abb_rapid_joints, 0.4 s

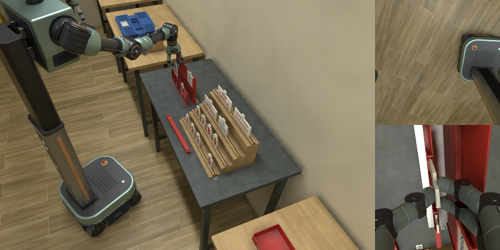R joints 52 -10 37 -10 -83 34, 676 -147 997, 11 -5 -99, 89 -43 12, 0, tips 0 -9 145, 12 7 147, -12 8 146. L joints 7 74 109 -103 102 -72, 418 478 1180, 0 0 -100, 0 -100 0, 126, tips 0 75 145, 12 -74 147, -12 -74 147. Torso joints 891. Base. Camera -338 -1252 1983, 50 50 -71, 70 -71 0
T_ROB_R: MoveAbsJ [51.6,-9.8,36.8,-9.7,-82.9,33.8], vmax, fine, tool0;
T_ROB_R: g_MoveTo 0.0;
T_ROB_R: Set_thumb [0.0,-9.2,144.9];
T_ROB_R: Set_index [11.5,7.1,146.7];
T_ROB_R: Set_middle [-11.5,8.0,146.5];
T_ROB_L: MoveAbsJ [7.5,73.8,108.6,-103.0,102.2,-71.8], vmax, fine, tool0;
T_ROB_L: g_MoveTo 126.1;
T_ROB_L: Set_thumb [0.0,75.1,145.4];
T_ROB_L: Set_index [11.5,-74.1,146.5];
T_ROB_L: Set_middle [-11.5,-74.1,146.5];
Set_torso [891.1];
Set_base [0.0,0.0,0.0];

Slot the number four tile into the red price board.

T_ROB_R: MoveAbsJ [45.2,-11.2,43.2,-14.8,-78.0,34.7], vmax, fine, tool0;
T_ROB_R: Set_thumb [0.0,-1.1,141.3];
T_ROB_R: Set_index [11.5,0.7,144.0];
T_ROB_R: Set_middle [-11.5,2.1,144.3];
T_ROB_L: MoveAbsJ [7.2,74.2,108.6,-102.7,101.9,-71.7], vmax, fine, tool0;
Set_base [0.0,-0.1,0.0];
